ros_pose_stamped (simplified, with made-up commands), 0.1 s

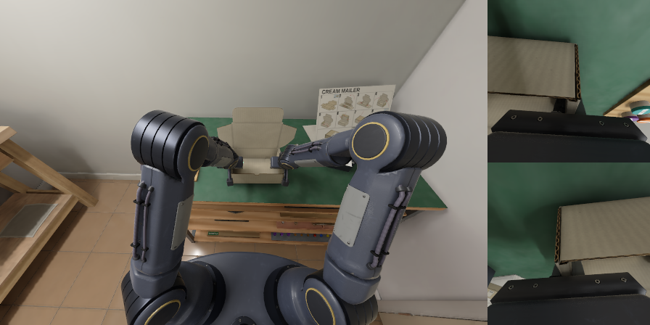R 552 -154 42, 51 1 -86, -1 100 0, 9. L 547 77 42, 51 1 -86, -2 100 0, 9. Base. Camera 50 1 655, 65 2 -76, 3 -100 0
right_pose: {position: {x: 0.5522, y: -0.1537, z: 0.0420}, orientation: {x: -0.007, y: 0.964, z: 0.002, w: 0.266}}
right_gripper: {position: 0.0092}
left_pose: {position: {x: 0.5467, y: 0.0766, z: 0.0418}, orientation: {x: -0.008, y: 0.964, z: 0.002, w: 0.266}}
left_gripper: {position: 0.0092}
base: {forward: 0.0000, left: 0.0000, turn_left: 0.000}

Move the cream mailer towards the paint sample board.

right_pose: {position: {x: 0.5806, y: -0.1198, z: 0.0410}, orientation: {x: 0.000, y: 0.964, z: 0.000, w: 0.265}}
right_gripper: {position: 0.0000}
left_pose: {position: {x: 0.5768, y: 0.1115, z: 0.0416}, orientation: {x: -0.001, y: 0.964, z: 0.000, w: 0.266}}
left_gripper: {position: 0.0000}
